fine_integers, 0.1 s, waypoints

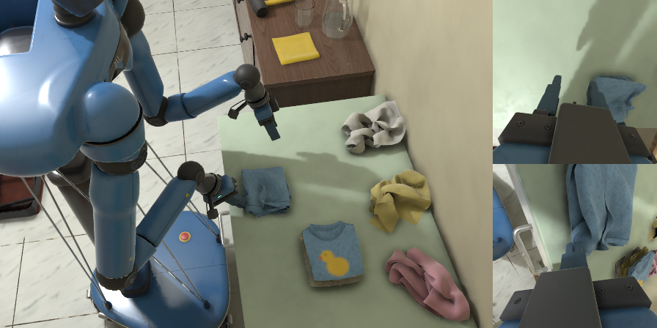R 319 -69 833, 56 3 -83, 83 5 56, 2. L 454 128 911, 31 -16 -94, 1 -99 17, 46. Base. Camera 297 -898 2172, 4 58 -81, 99 -13 -5
31942,-6896,83266,18291,19477,5927,194,45364,12802,91078,29355,520,4618,4564,0,0,0

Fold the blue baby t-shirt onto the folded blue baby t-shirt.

32411,-7963,84266,16521,21190,6675,73,45400,12876,91022,29357,520,4622,4564,4,81,4
